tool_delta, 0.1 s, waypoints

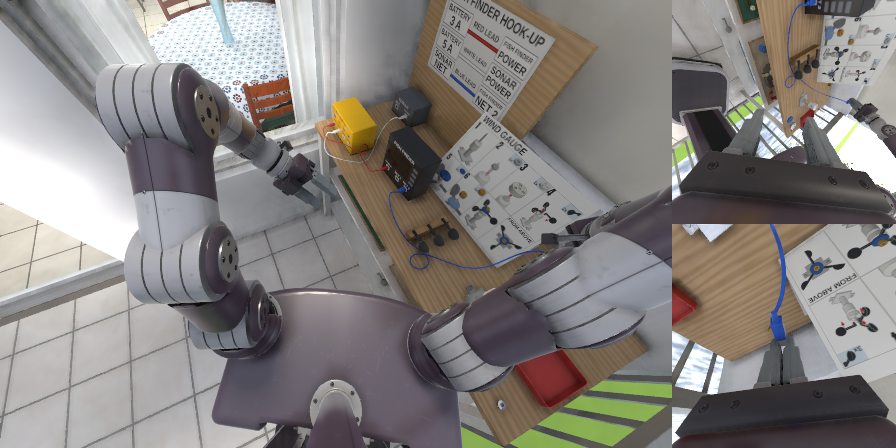R 585 581 248, 35 92 17, -12 -14 98, 7. L -33 535 381, 70 70 -15, 71 -71 1, 56. Base. Camera 805, 0 87 49, 100 0 0

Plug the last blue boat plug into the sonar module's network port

R519519450492502491493 L500499500500500500500 B500500501
